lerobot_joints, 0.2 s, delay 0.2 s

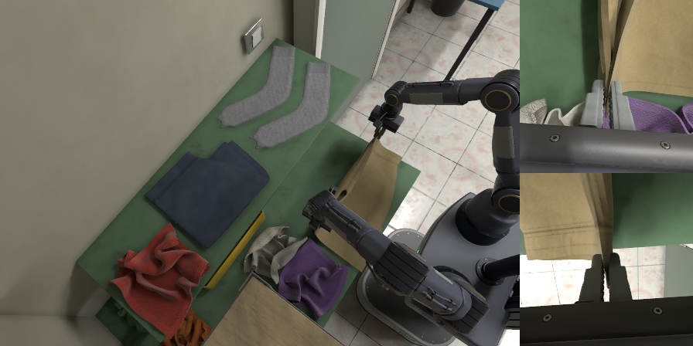R joints -2 37 -14 89 -2 53 -98, 511 -253 869, 0 17 -98, 100 -1 0, 5. L joints -6 40 -1 90 -24 54 -70, 514 180 869, 0 0 -100, -100 0 0, 6. Torso joints 471. Base. Camera 406 490 2070, 30 -27 -91, -81 -58 -10
{"right_j1.pos": -1.8, "right_j2.pos": 36.6, "right_j3.pos": -13.9, "right_j4.pos": 89.1, "right_j5.pos": -2.1, "right_j6.pos": 53.5, "right_j7.pos": -97.8, "right_grip.pos": 5, "left_j1.pos": -6.1, "left_j2.pos": 39.7, "left_j3.pos": -0.8, "left_j4.pos": 90.4, "left_j5.pos": -24.2, "left_j6.pos": 54.4, "left_j7.pos": -69.8, "left_grip.pos": 5, "t1.pos": 471.2, "forward.pos": 0.0, "left.pos": 0.0, "turn_left.pos": 0.0}

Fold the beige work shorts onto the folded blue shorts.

{"right_j1.pos": 0.7, "right_j2.pos": 45.1, "right_j3.pos": -12.7, "right_j4.pos": 80.9, "right_j5.pos": -1.2, "right_j6.pos": 52.9, "right_j7.pos": -98.5, "right_grip.pos": 0, "left_j1.pos": -4.3, "left_j2.pos": 47.8, "left_j3.pos": -0.9, "left_j4.pos": 82.4, "left_j5.pos": -24.4, "left_j6.pos": 53.6, "left_j7.pos": -71.4, "left_grip.pos": 6, "t1.pos": 471.2, "forward.pos": -0.1, "left.pos": -0.1, "turn_left.pos": 0.0}
